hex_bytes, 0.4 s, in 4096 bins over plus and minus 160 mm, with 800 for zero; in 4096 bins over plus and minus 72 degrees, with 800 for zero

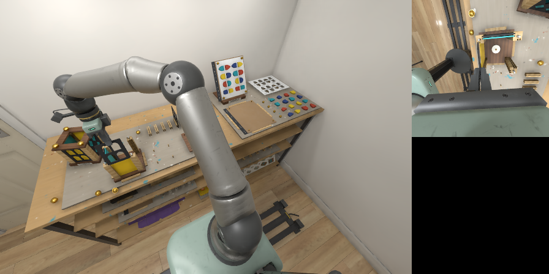R -384 472 376, 6 99 -12, -42 14 90, 2. Base. Camera 727, 0 76 65, 100 0 0

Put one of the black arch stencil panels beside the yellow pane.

7FB74180B7567FD800FFF800800800
